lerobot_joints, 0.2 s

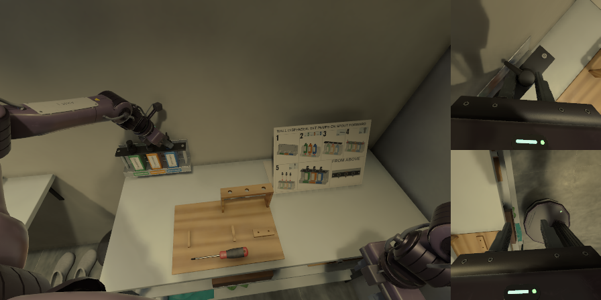R joints 94 72 -114 131 -74 -15 35, 326 -277 230, 2 -4 -100, -92 -38 0, 50. L joints 94 58 -124 70 -33 18 -98, 629 409 223, 41 -24 -88, -50 -87 0, 31. Torso joints 919. Base. Head 16 47. Camera 134 23 809, 65 19 -73, 28 -96 0
{"right_j1.pos": 93.6, "right_j2.pos": 71.9, "right_j3.pos": -114.4, "right_j4.pos": 130.9, "right_j5.pos": -74.3, "right_j6.pos": -15.2, "right_j7.pos": 34.8, "right_grip.pos": 46, "left_j1.pos": 94.2, "left_j2.pos": 57.7, "left_j3.pos": -124.1, "left_j4.pos": 69.8, "left_j5.pos": -32.9, "left_j6.pos": 18.0, "left_j7.pos": -97.8, "left_grip.pos": 28, "t1.pos": 919.0, "forward.pos": 0.0, "left.pos": 0.0, "turn_left.pos": 0.0, "pan.pos": 16.0, "tilt.pos": 47.0}

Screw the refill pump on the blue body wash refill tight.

{"right_j1.pos": 93.6, "right_j2.pos": 72.1, "right_j3.pos": -114.4, "right_j4.pos": 131.2, "right_j5.pos": -74.4, "right_j6.pos": -15.2, "right_j7.pos": 34.9, "right_grip.pos": 46, "left_j1.pos": 94.6, "left_j2.pos": 56.7, "left_j3.pos": -125.4, "left_j4.pos": 67.5, "left_j5.pos": -33.0, "left_j6.pos": 22.1, "left_j7.pos": -103.0, "left_grip.pos": 24, "t1.pos": 919.1, "forward.pos": -0.1, "left.pos": 0.0, "turn_left.pos": 0.0, "pan.pos": 16.0, "tilt.pos": 47.0}
